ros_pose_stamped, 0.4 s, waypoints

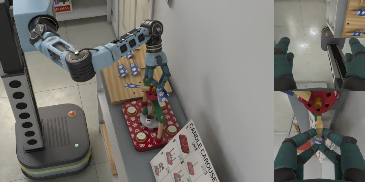R 482 -474 320, 6 -51 -86, 99 10 1, 6, tips 19 -12 131, 19 11 131, -19 4 130, -19 -7 130. L 402 254 320, 0 0 -100, 0 -100 0, 112, tips 19 66 131, 19 -66 131, -19 -66 131, -19 66 131. Base. Camera 125 -1450 1475, 17 63 -76, 97 -22 4
right_pose: {position: {x: 0.4823, y: -0.4742, z: 0.3199}, orientation: {x: 0.647, y: 0.715, z: -0.173, w: 0.201}}
right_gripper: {position: 0.0065}
right_thumb: {thumb_x: 0.0186, thumb_y: -0.0115, thumb_z: 0.1305}
right_index: {index_x: 0.0186, index_y: 0.0111, index_z: 0.1315}
right_middle: {middle_x: -0.0186, middle_y: 0.0044, middle_z: 0.1303}
right_ring: {ring_x: -0.0186, ring_y: -0.0066, ring_z: 0.1301}
left_pose: {position: {x: 0.4018, y: 0.2537, z: 0.3199}, orientation: {x: -1.000, y: -0.001, z: 0.001, w: 0.000}}
left_gripper: {position: 0.1117}
left_thumb: {thumb_x: 0.0186, thumb_y: 0.0661, thumb_z: 0.1310}
left_index: {index_x: 0.0186, index_y: -0.0661, index_z: 0.1310}
left_middle: {middle_x: -0.0186, middle_y: -0.0661, middle_z: 0.1310}
left_ring: {ring_x: -0.0186, ring_y: 0.0661, ring_z: 0.1310}
base: {forward: 0.0000, left: 0.0000, turn_left: 0.000}

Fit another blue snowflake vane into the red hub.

right_pose: {position: {x: 0.4830, y: -0.4912, z: 0.2873}, orientation: {x: 0.646, y: 0.713, z: -0.177, w: 0.205}}
right_gripper: {position: 0.0000}
right_thumb: {thumb_x: 0.0186, thumb_y: -0.0008, thumb_z: 0.1260}
right_index: {index_x: 0.0186, index_y: -0.0071, index_z: 0.1234}
right_middle: {middle_x: -0.0186, middle_y: -0.0092, middle_z: 0.1229}
right_ring: {ring_x: -0.0186, ring_y: 0.0076, ring_z: 0.1227}
left_pose: {position: {x: 0.4020, y: 0.2543, z: 0.3197}, orientation: {x: -1.000, y: -0.001, z: 0.000, w: 0.000}}
base: {forward: -0.0002, left: 0.0000, turn_left: 0.000}
